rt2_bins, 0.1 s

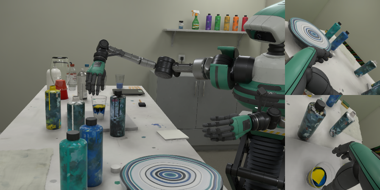R 308 -706 159, -1 0 -100, 91 41 -1, 95, tips 15 -8 124, 21 102 125, 4 102 125, -13 102 122, -28 100 105. L 391 -133 130, 13 -98 -17, -99 -13 1, 96, tips 15 11 123, 21 -105 124, 4 -105 125, -13 -106 122, -28 -103 103. Camera 1379 197 433, -83 -52 -20, -53 85 3

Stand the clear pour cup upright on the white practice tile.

0 126 128 124 128 128 128 4 128 129 128 128 128 128 128 128 128 128 128 128 128 128 128 128 128 128 128 128 128 0 128 128 128 128 128 128 128 128 128 128 128 128 128 128 128
